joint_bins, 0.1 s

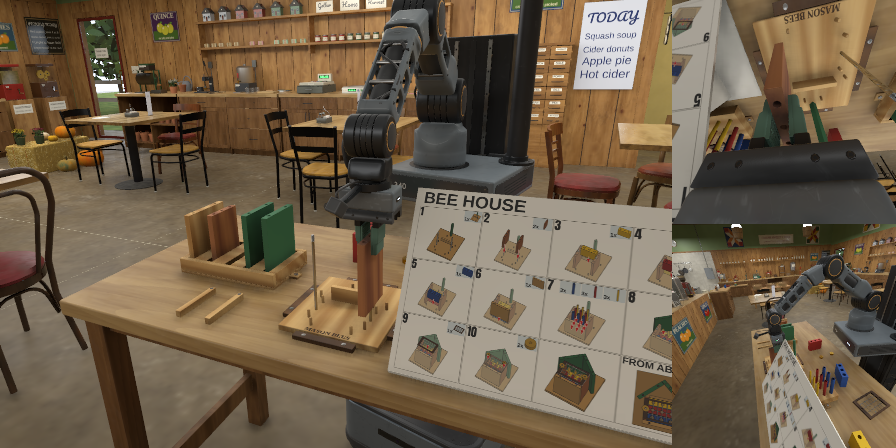R joints -14 49 81 0 50 1, 584 133 165, 0 0 -100, 23 -97 0, 13. Torso joints 578. Base. Camera 1210 562 468, -74 -59 -33, -62 78 -3

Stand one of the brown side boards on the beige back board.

128 130 128 128 126 128 21 128 128 128 128
